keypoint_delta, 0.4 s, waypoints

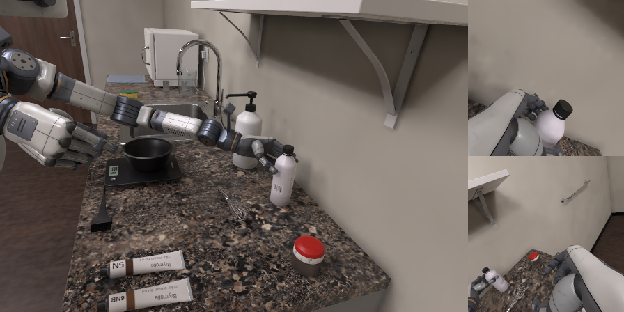R -204 213 461, 63 49 60, 69 1 -73, 31, tips 15 15 124, 15 78 125, 6 44 74, -10 40 66, -22 39 59. L 158 352 686, 62 36 -70, -77 7 -64, 61, tips 15 -10 124, 21 -87 126, 4 -85 125, -12 -86 122, -28 -80 109. Camera 1378, 3 44 90, 100 -7 0

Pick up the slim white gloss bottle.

R500500500497500503503500496t500500500i500500500m500500500r500500500l501500500 L525520471508501506493502494t500493500i500507500m500501500r500508500l500502500
